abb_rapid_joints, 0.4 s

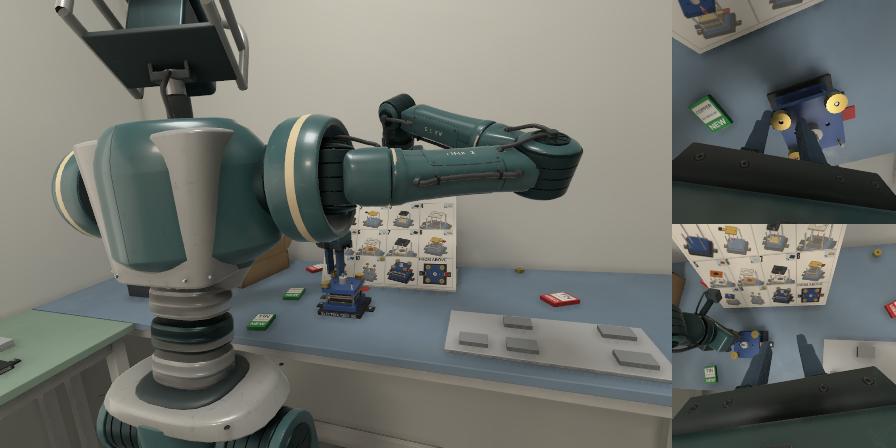R joints 82 70 -58 129 -96 91 45, 421 -258 306, 46 11 -88, 21 -98 -1, 36. L joints 63 -1 -69 76 -121 103 37, 448 -65 93, -2 0 -100, -53 -85 1, 35. Torso joints 488. Base. Camera -408 -415 419, 91 36 -20, 35 -93 -8
T_ROB_R: MoveAbsJ [82.1,69.8,-57.5,128.7,-96.1,91.1,44.9], vmax, fine, tool0;
T_ROB_R: g_MoveTo 35.7;
T_ROB_L: MoveAbsJ [63.0,-1.2,-68.9,76.0,-121.0,102.6,36.9], vmax, fine, tool0;
T_ROB_L: g_MoveTo 34.5;
Set_torso [488.2];
Set_base [0.0,0.0,0.0];

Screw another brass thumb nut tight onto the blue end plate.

T_ROB_R: MoveAbsJ [82.1,69.8,-57.5,128.6,-96.1,91.2,44.8], vmax, fine, tool0;
T_ROB_L: MoveAbsJ [63.0,-1.4,-68.8,75.7,-120.8,102.8,86.9], vmax, fine, tool0;
T_ROB_L: g_MoveTo 34.3;
Set_base [0.1,0.3,0.0];
